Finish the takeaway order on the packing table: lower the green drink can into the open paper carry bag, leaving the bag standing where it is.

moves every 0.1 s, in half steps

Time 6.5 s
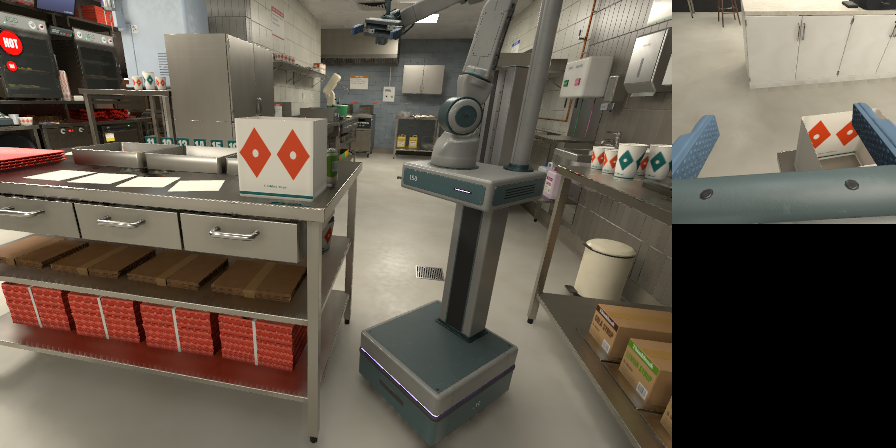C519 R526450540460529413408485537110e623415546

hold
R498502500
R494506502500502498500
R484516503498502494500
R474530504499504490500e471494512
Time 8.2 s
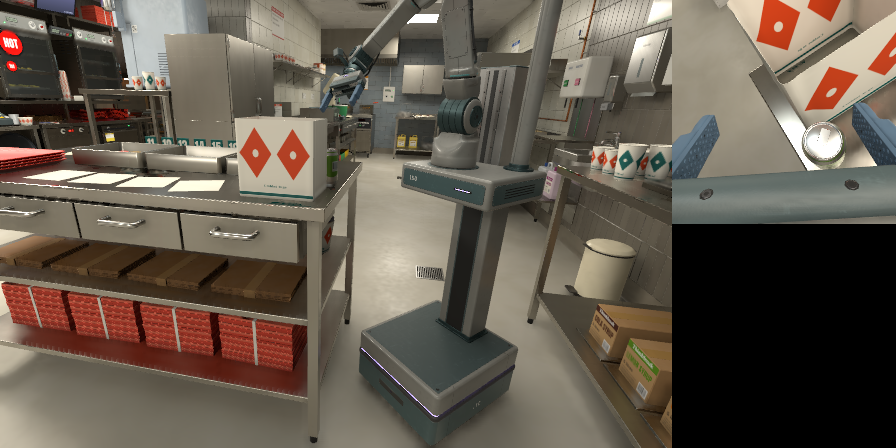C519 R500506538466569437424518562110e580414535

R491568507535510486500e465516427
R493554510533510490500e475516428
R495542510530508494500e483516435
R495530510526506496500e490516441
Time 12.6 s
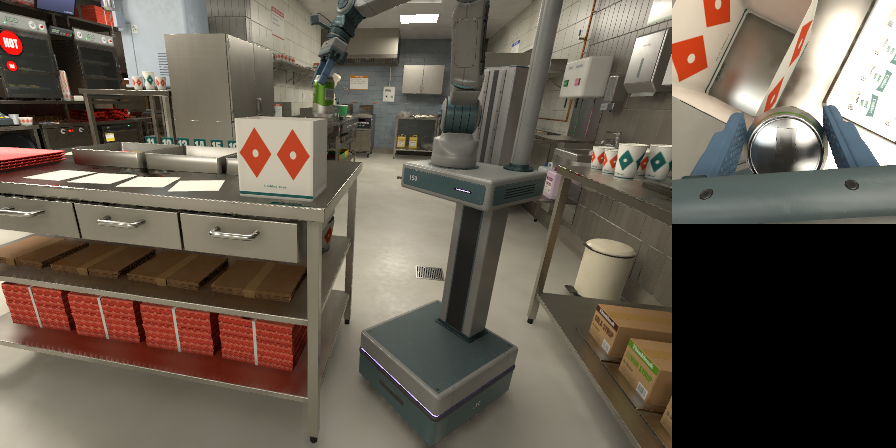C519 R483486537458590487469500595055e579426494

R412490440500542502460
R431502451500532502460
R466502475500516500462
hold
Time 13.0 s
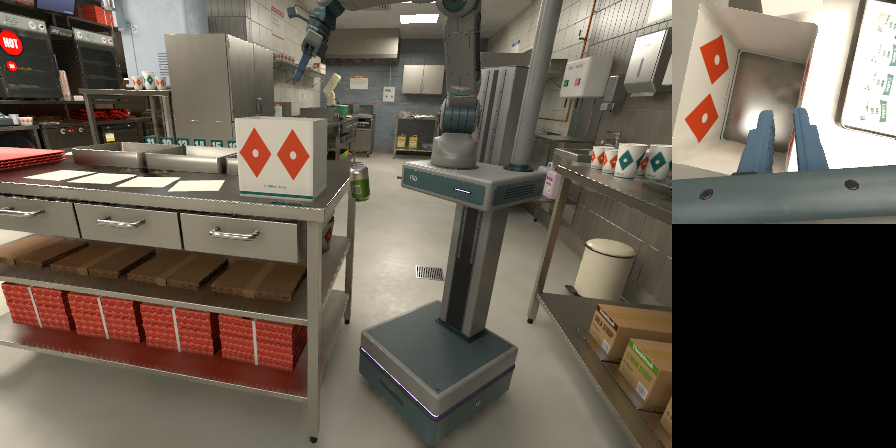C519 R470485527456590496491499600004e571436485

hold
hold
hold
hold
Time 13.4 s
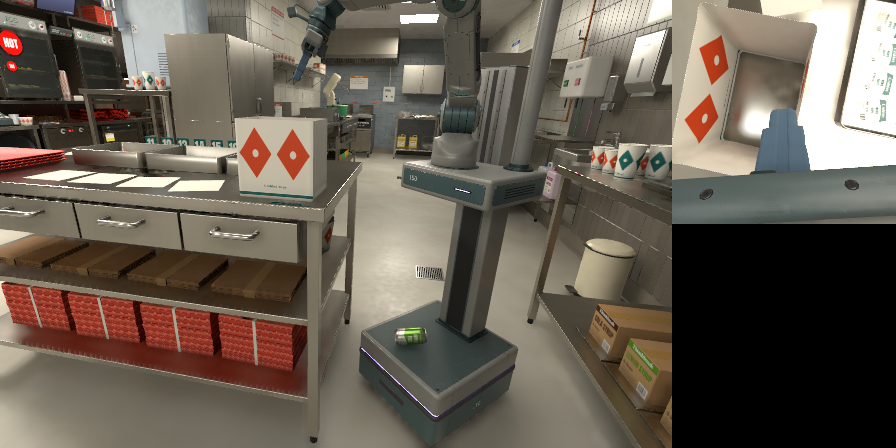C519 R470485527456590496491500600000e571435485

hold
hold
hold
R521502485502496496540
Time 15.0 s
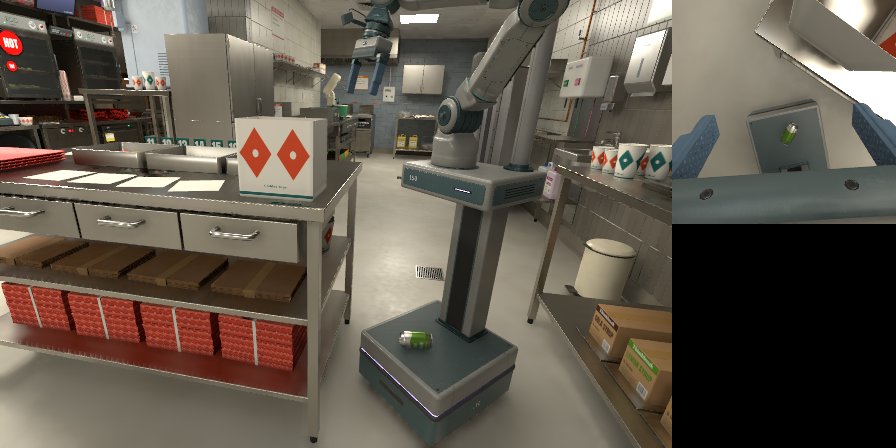C519 R519495492478597493453496588110e616442473

R573546437501478488500
R564546442501482490500
R554542452501484490500
R541532463501488492500
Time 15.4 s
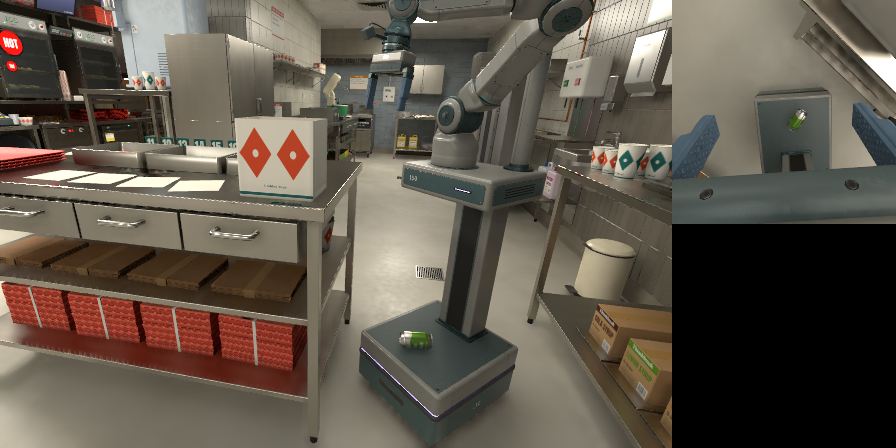C519 R532505480486599492441498581110e627446472

R528522474500490494500
R515512485
hold
R500500500
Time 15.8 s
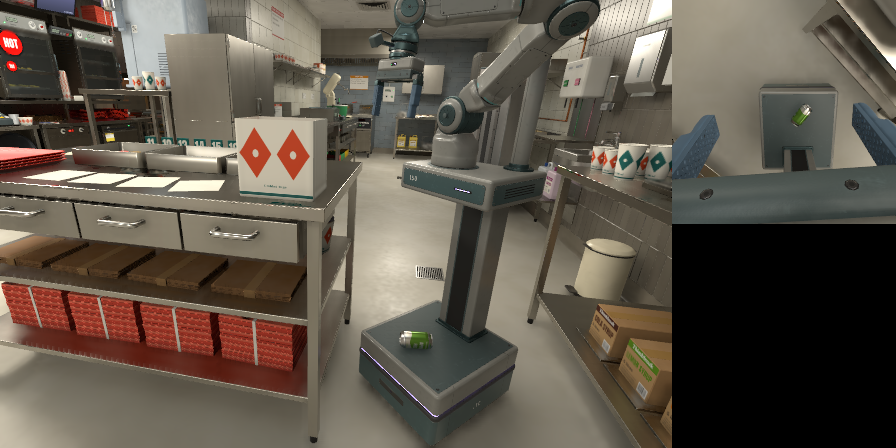C519 R536508477489599492438499578110e630447472

hold
hold
hold
R500502500
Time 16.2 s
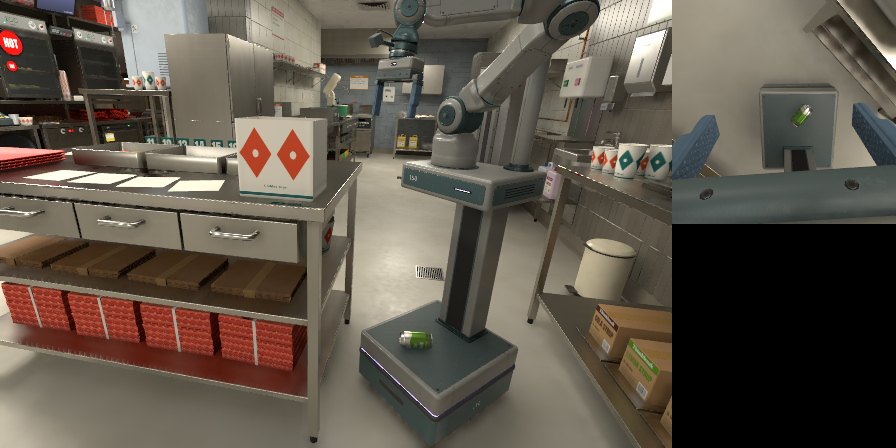C519 R536508477489599492438500578110e630447472

R500510500e500508502
R500520500e500520502
R500532500e500532502
R500540500e500540500
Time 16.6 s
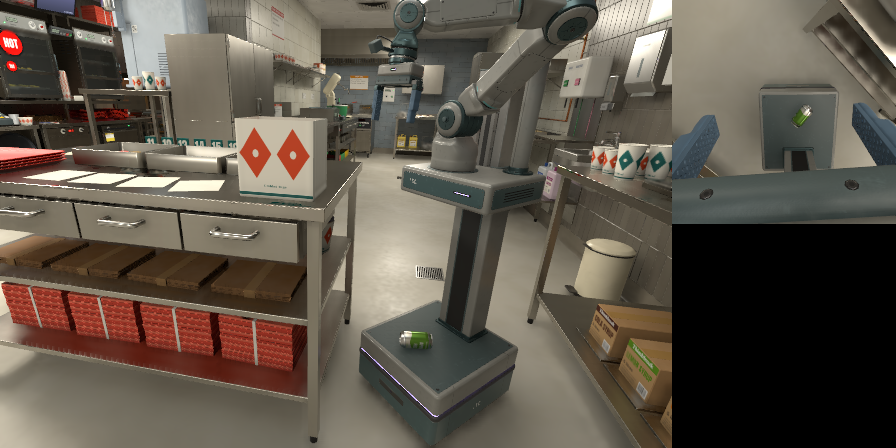C519 R536512477489599492438500578110e630451472

R500550500e500546498
R500554502e500546498
R500552502e500546498
R500546500e500544500
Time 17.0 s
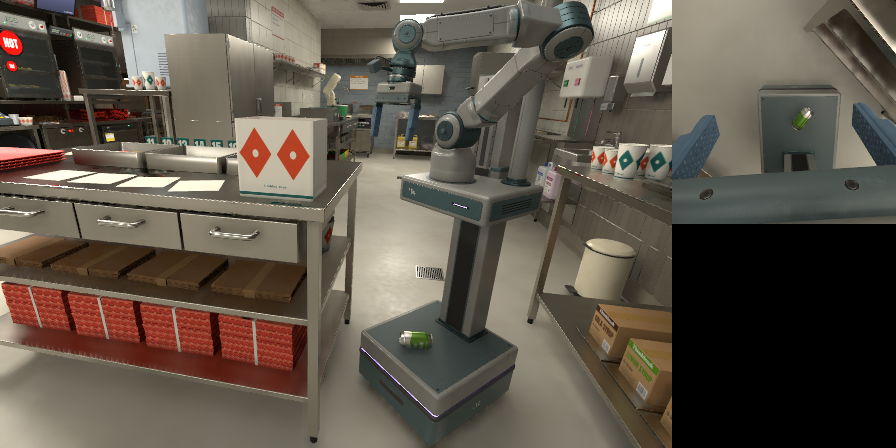C519 R536522477489599492438500578110e630460472

R500542500e500544500
R500540500e500542500
R500538500e500542500
R500542500e500542500
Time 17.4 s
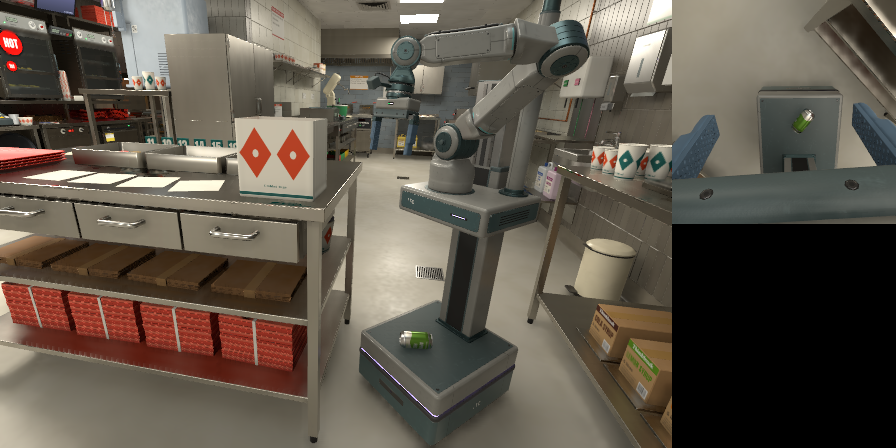C519 R536531477489599492438500578110e630469472

R500542500e500542500
R500544500e500542500
R500540500e500542500
R500542500e500542500
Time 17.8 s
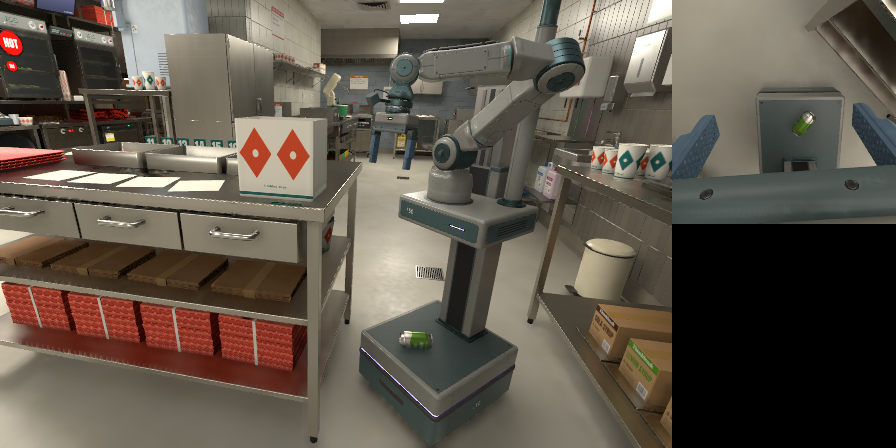C519 R536540477489599492438500578110e630478472

R498542500e500542500
R500542500e500542500
R500540502e500542500
R500540502e500542500
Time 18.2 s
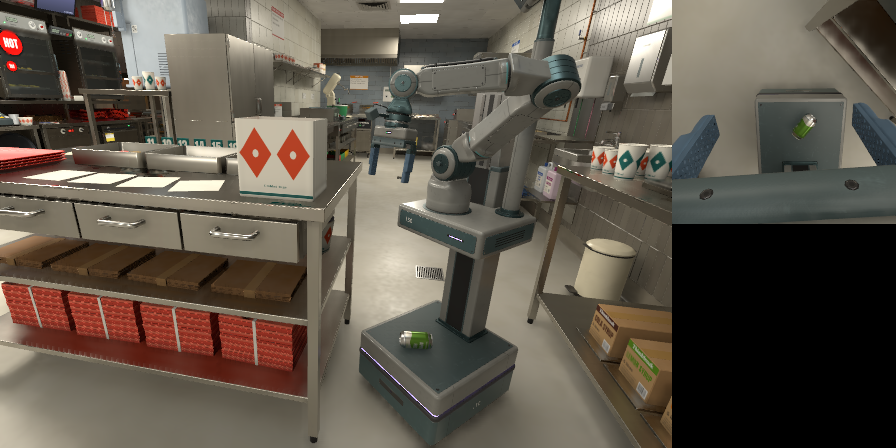C519 R536548477489599492438500578110e630486472

R500542500e500542500
R500540500e500542500
R500540500e500542502
R500534500e500542502
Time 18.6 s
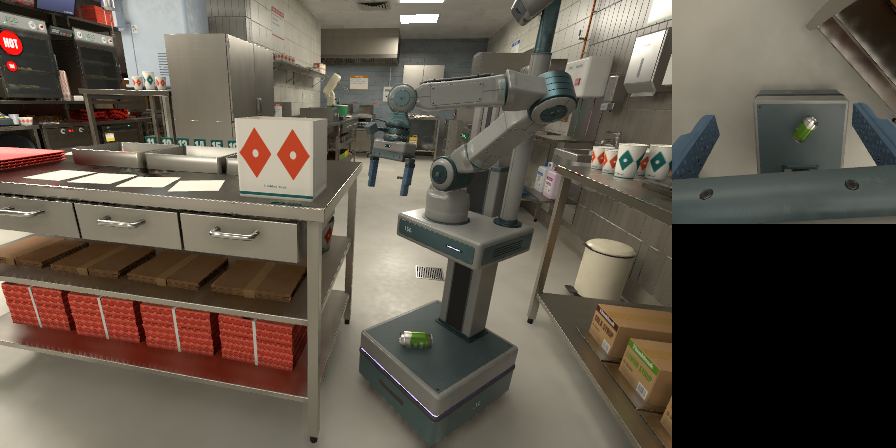C519 R536557477489599492438500578110e630495472

R500524500e500534502
R500512500e500518502
Re500506502
hold
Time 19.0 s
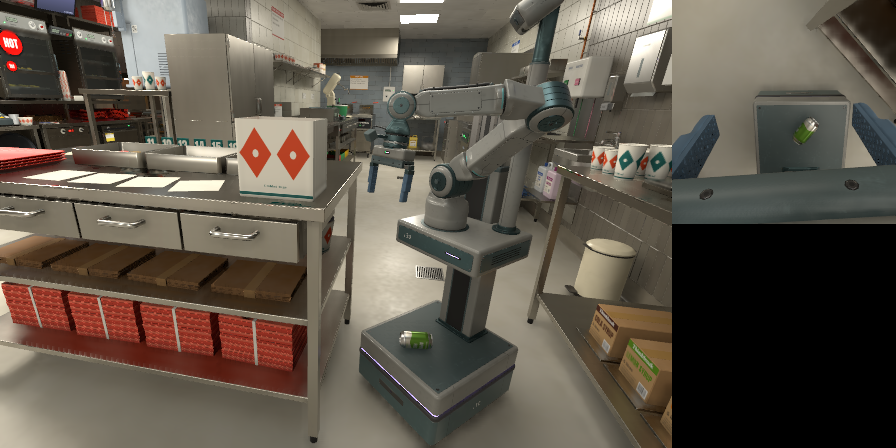C519 R536560477489599492438500578110e630500473

hold
R500506500500498500500
R500530500498490500500
R498558500498478500500
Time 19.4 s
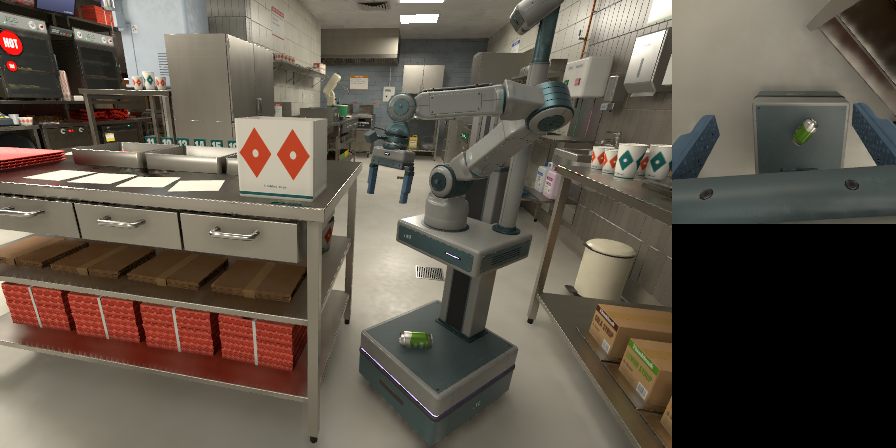C519 R536562477489599491436500577110e630499473

R498586500498466500500
R498604500500460500500
R498612500500456500500e459494487
R498612500500456502500
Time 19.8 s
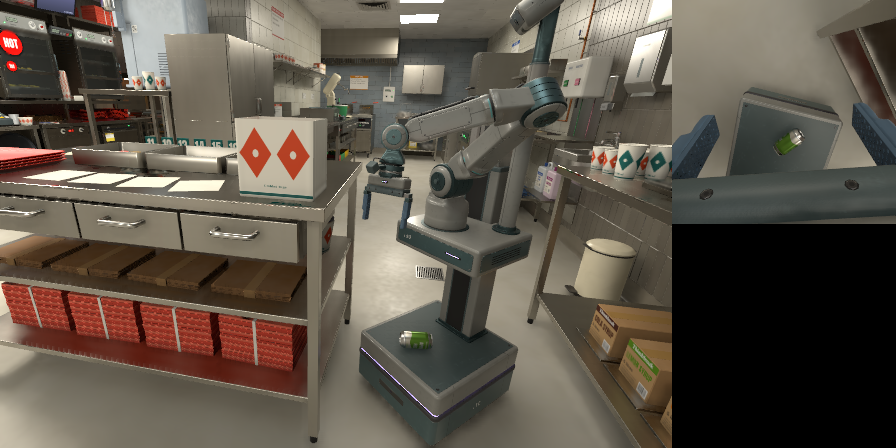C519 R536582477493599488418501557110e623497472

R498612502500456502500
R500612502500456500500e434514473
R498612500500456500500e428528465
R498612500500456500500e429544457
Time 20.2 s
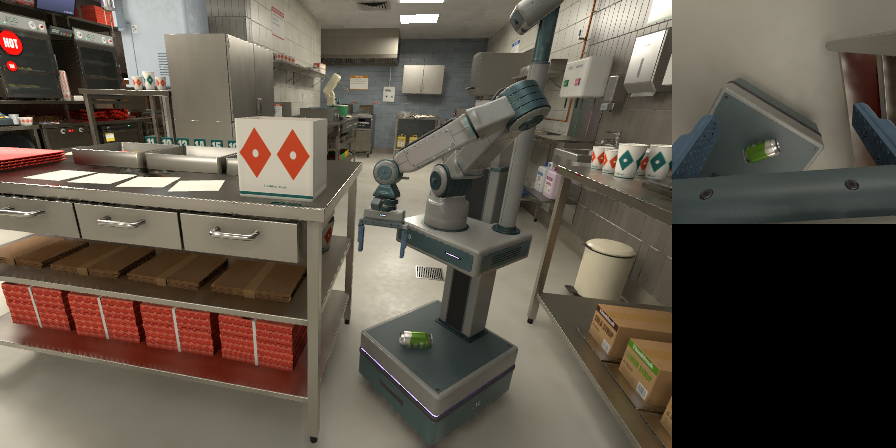C519 R536606477497599486404501529110e610500466

R498612502500456502500e429556455
R498612502500454502500e433570453
R498612500500454500500e437580453
R498612500500454500500e445592454
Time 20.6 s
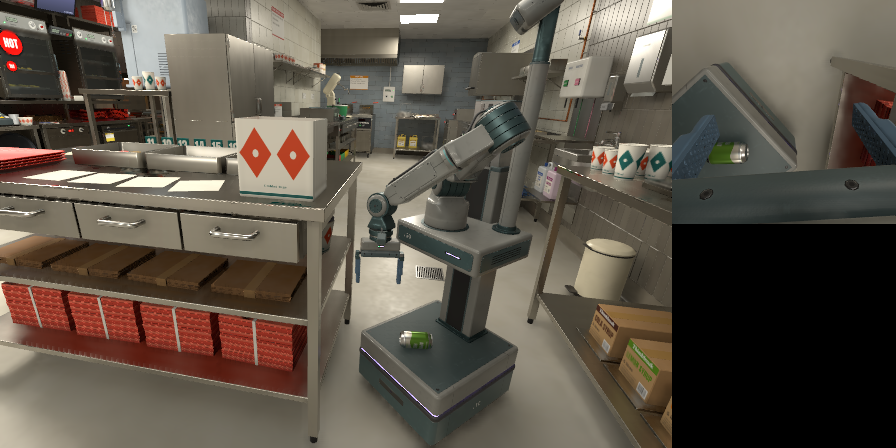C519 R535629477501599486400500497110e596514457

R498612502500456500500e453600459
R498612504500456500500e459606463
R500612504500456500500e466608470
R503612508498454500500e470610476
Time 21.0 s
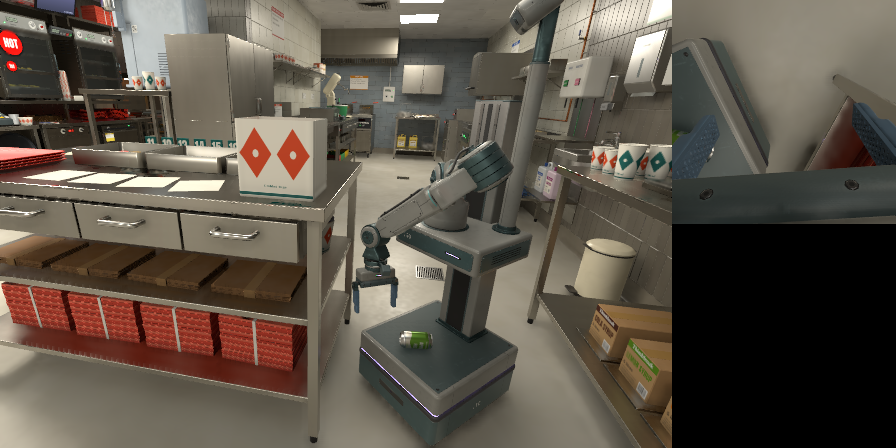C519 R535653477505599487406501467110e587535449

R509610513496454500500e473614484
R515608519492456495500e469612492
R522606526490456493500
R530604534489456491500e472614506
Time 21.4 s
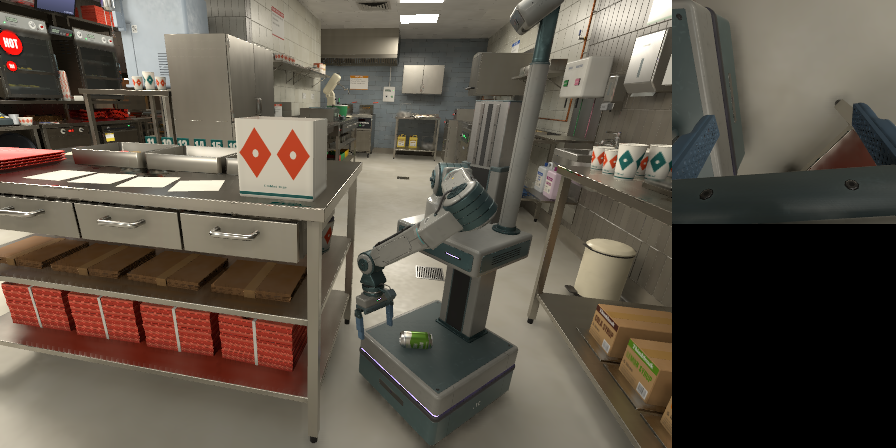C519 R538675481513598485421501439110e580559447

R539596543489456491500
R546590551491456491500
R552580560493456489500e495600520
R559572566493454487500e505596520
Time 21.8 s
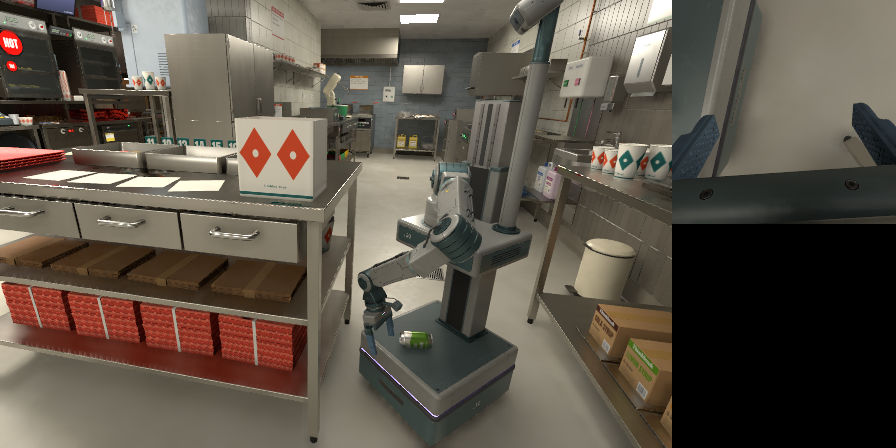C519 R548694491524596484444500417110e577580450

R565560573493456487500e504586524
R569550579495456488500e480558525
R572540585497456488500e456532525
R574532587497456486500e440518526
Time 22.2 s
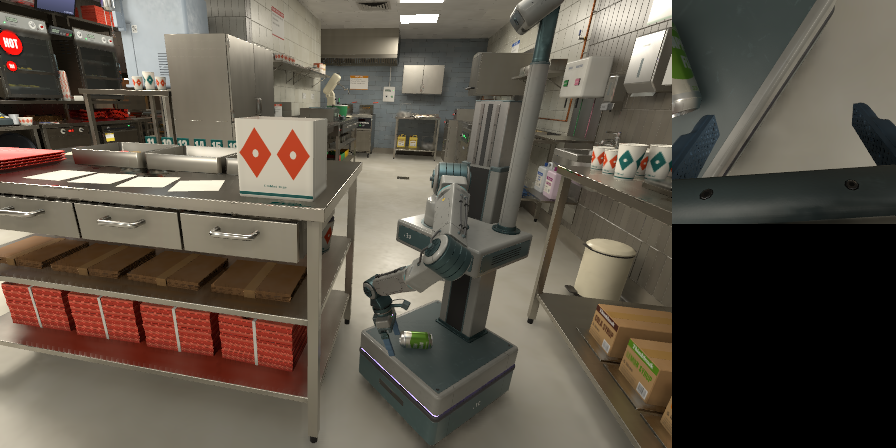C519 R562705507536593490472500404110e574594455

R576522588499458486500e444518528
R576516588499462486500e454522529
R572510583499476490500e458526531
R563506575501490492500e445522538
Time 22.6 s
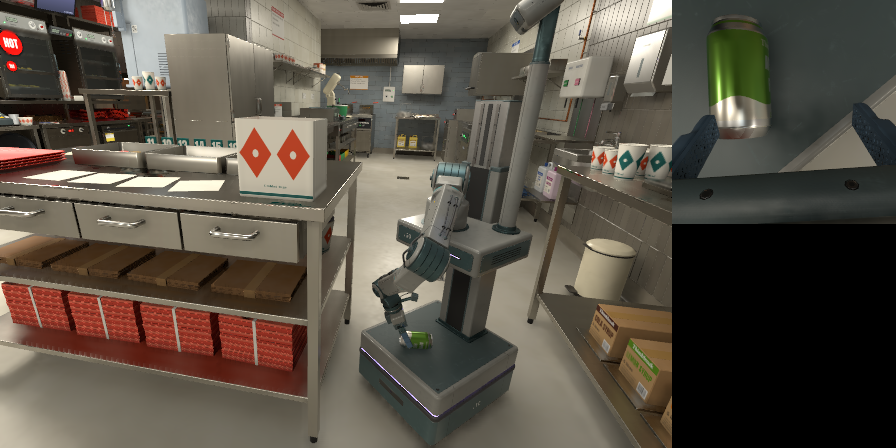C519 R577709525546589498497500400110e563598461

R550504558e456520533
R535502541e470516526
R519502521e483508515
hold
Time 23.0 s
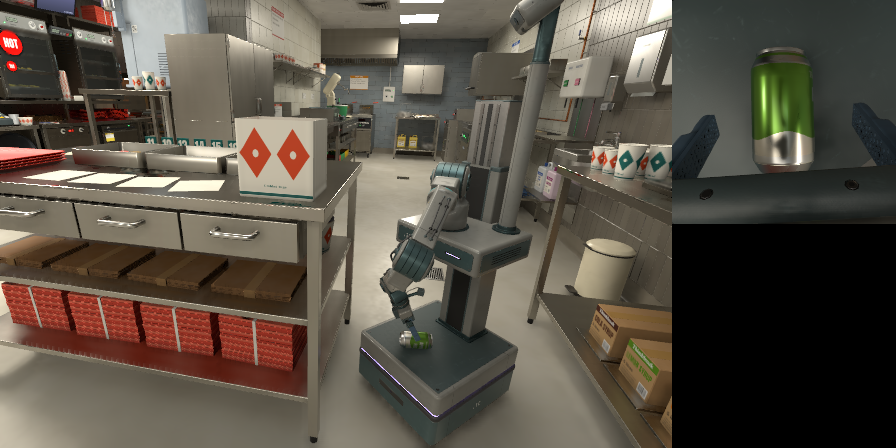C519 R585710534547588499498500400110e556601467

hold
R500500500
R504502500500500502497
R518516501500502506500
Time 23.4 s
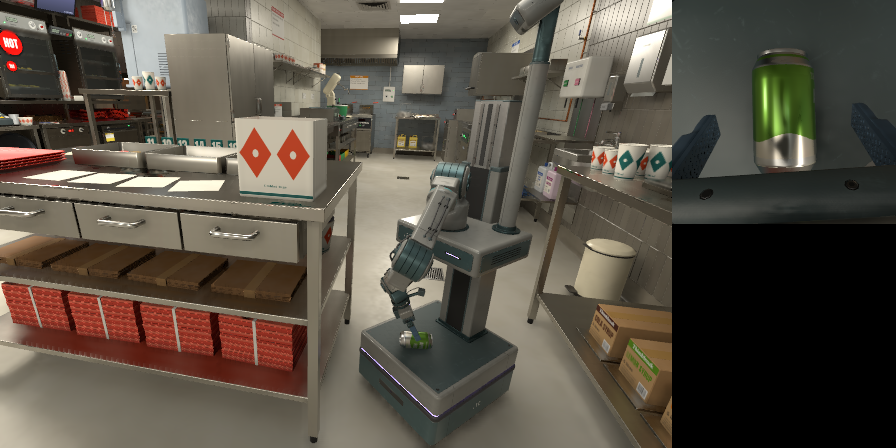C519 R585710534546589499498500400107e556601467

R534534500501504510500
R544554499501504514497
R544564497501504516500
R534560498499506514497
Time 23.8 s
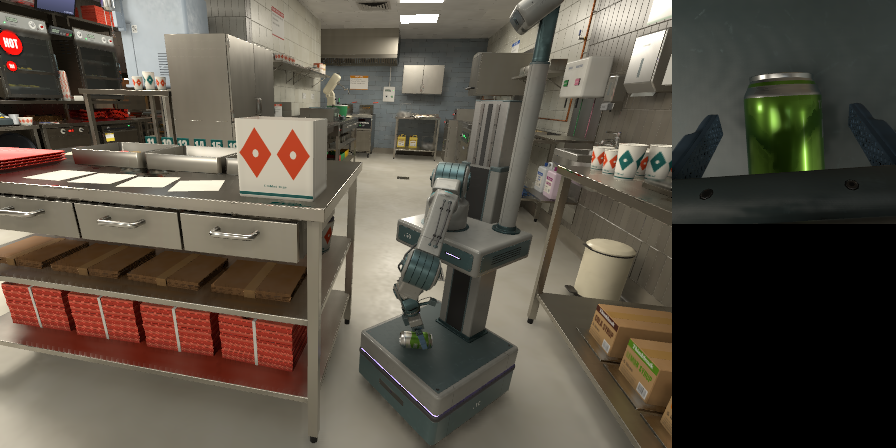C519 R594721534538593498494501400101e563609468

R522546500499504512500e503526516
R512532499499502508497e468510526
R506522498500502504500e452502529
R502512500500502502497e467500520
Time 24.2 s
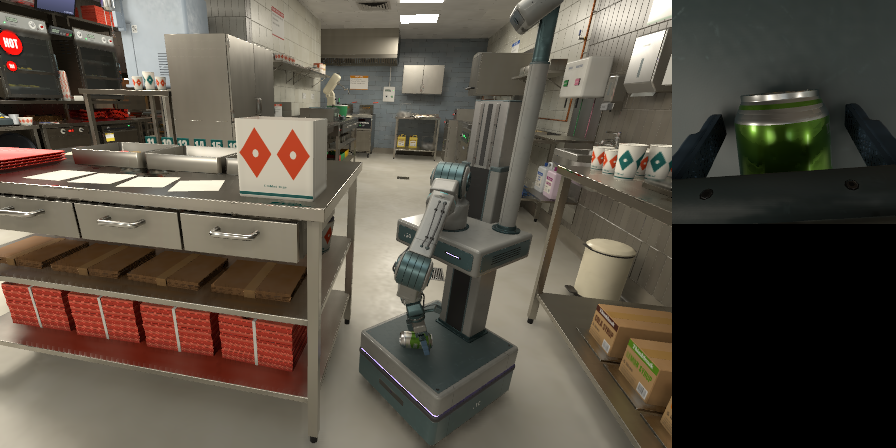C519 R596728534533594497492500400095e559612472

Re485500507
R500500500500500500497
hold
R500498500500500500497
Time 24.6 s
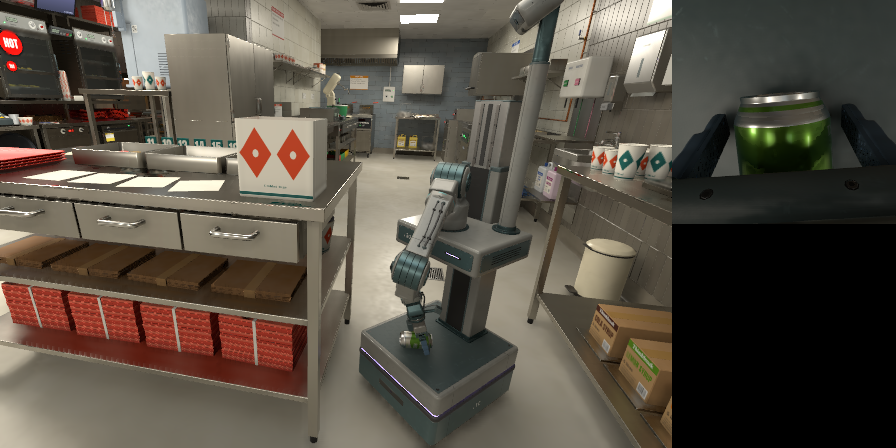C519 R597728534533594497492500400089e557613473

hold
R500500500500500500497
hold
R500500500500500500497
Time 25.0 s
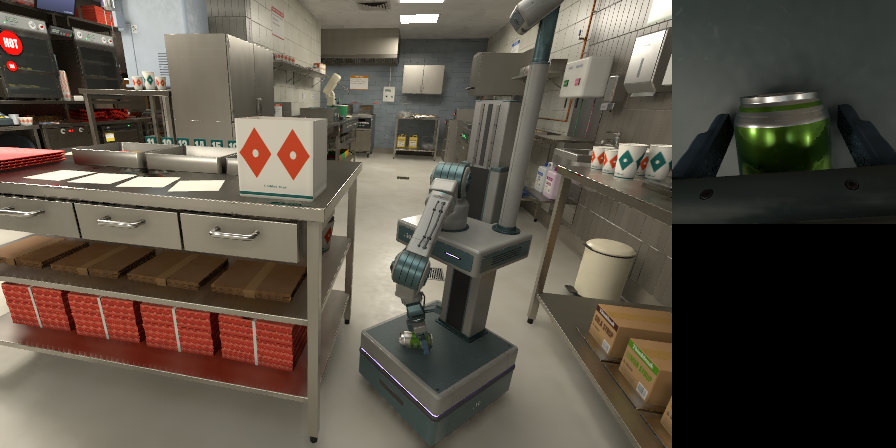C519 R597728534533594497492500400083e557613473

hold
R500500500500500500497
hold
R500500500500500500497
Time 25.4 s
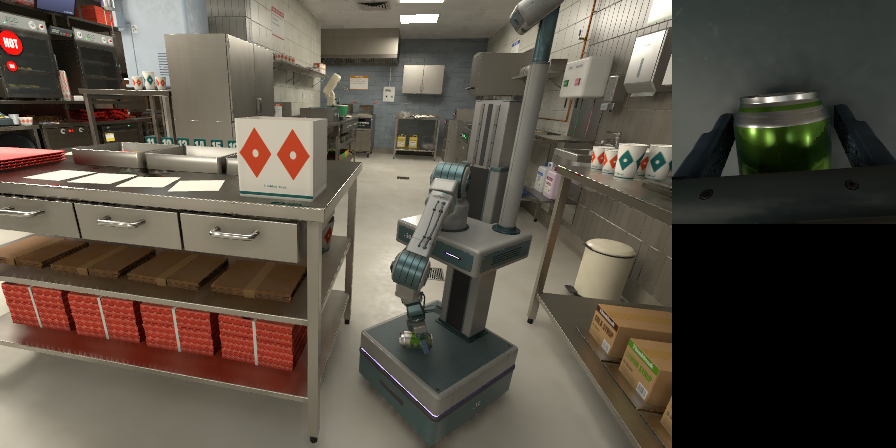C519 R597728534533594497492500400077e558613473

hold
R500500500500500500497
hold
R500500500500500500497
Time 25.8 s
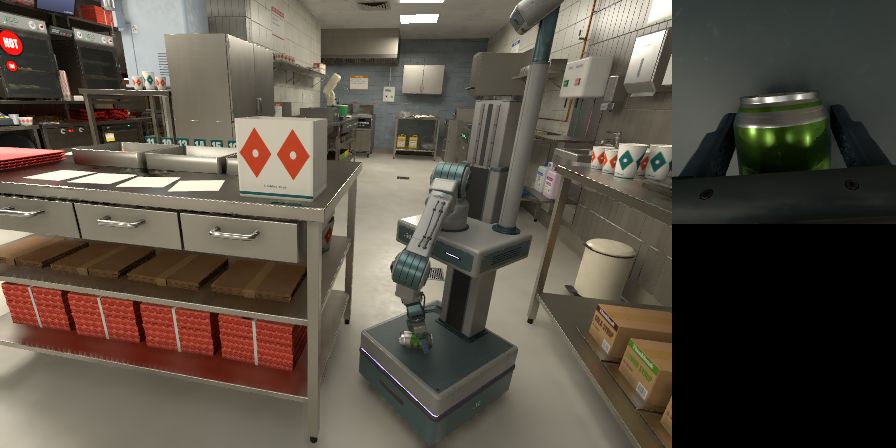C519 R597728534533594497492500400071e558613473

hold
R500500500500500500497
hold
R500500502500500500497
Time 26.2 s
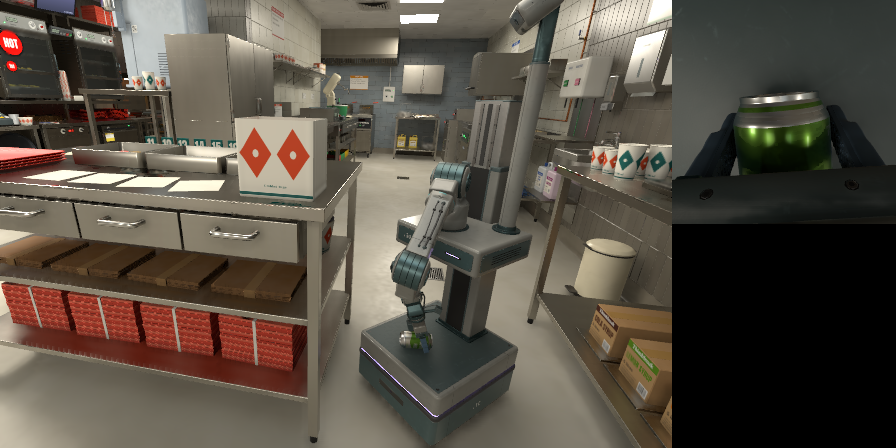C519 R597728534533594497492500400065e558613473

hold
R500500500500500500497
hold
hold
hold
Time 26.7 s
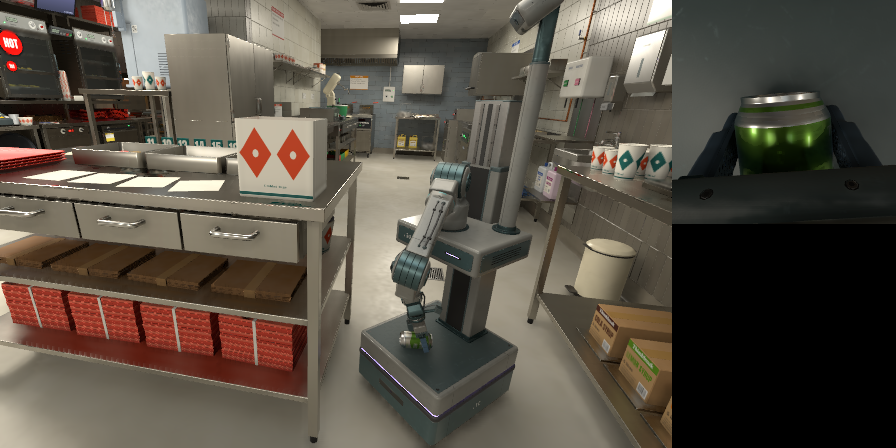C519 R597728534533594497492500400065e558613473

hold
R496486500
R492472501
R486456501
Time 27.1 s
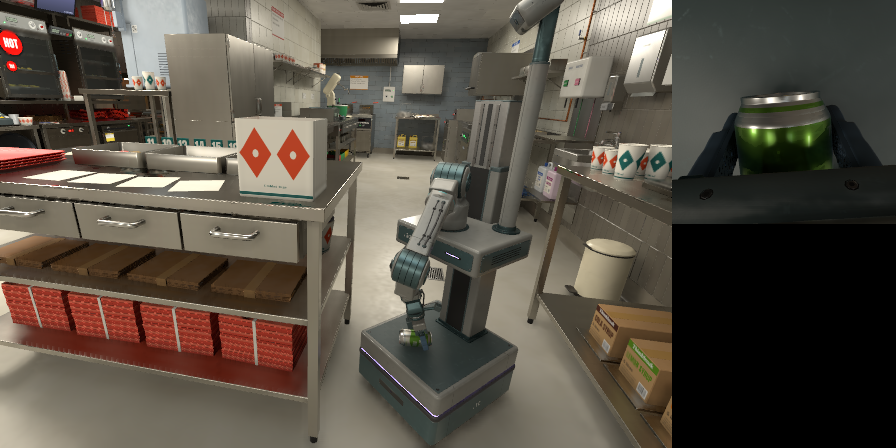C519 R596724534533594497492500400065e557611473

R478448500
R468444502
R456448505
R440452504
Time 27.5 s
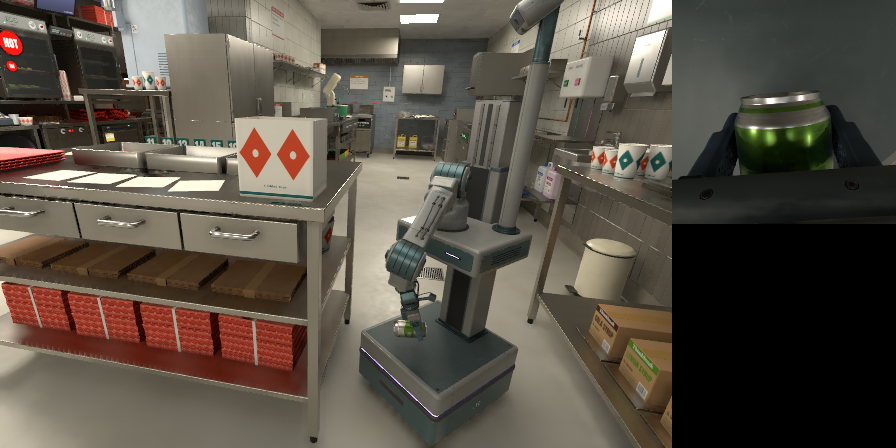C519 R588714534533594497492500400065e552603470

R426456501
R419462486e454436501
R422466470e462430497
R427474453502500504500e481430487
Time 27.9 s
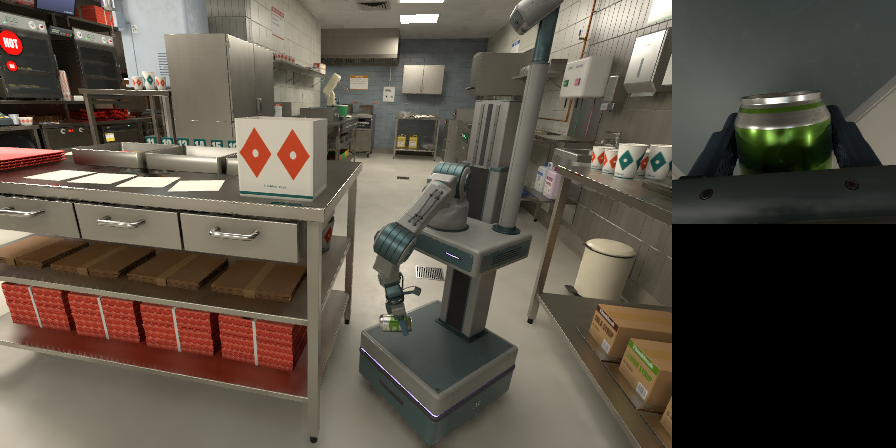C519 R572706530533594497492500400065e543591470

R434480439501500510500e500432476
R439484429501500518500
R441484426502500526500
R445478424502500530500
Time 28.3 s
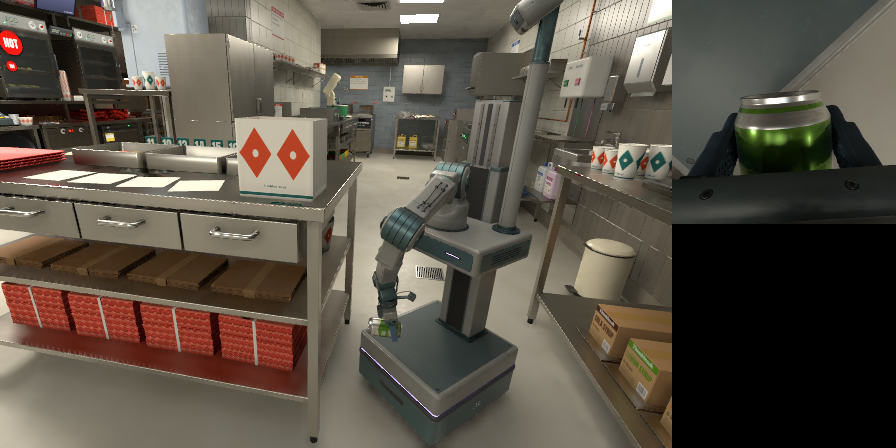C519 R559703516520598499492500400065e547578463

R451470422502500530500
R459460425502500530500
R467452427502500530500
R476450436502500528500
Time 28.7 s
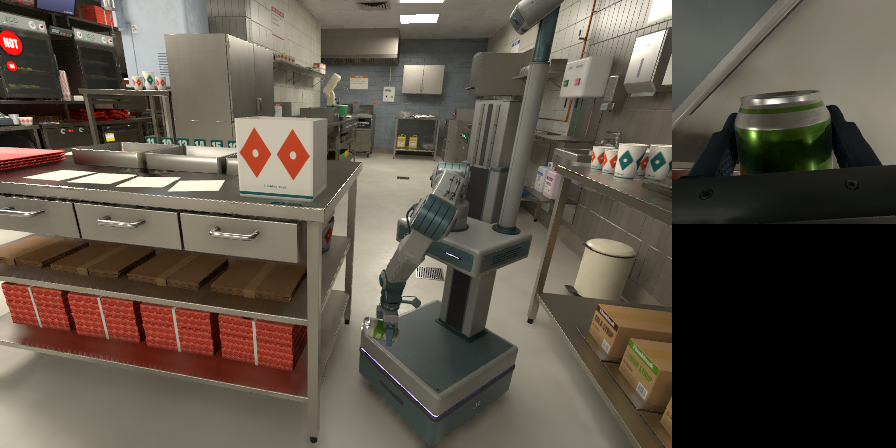C519 R552695501499600500492500400065e562565453

R484452445502500524500
R491460459501500520500
R494470472501500514500
R497484486501500508500
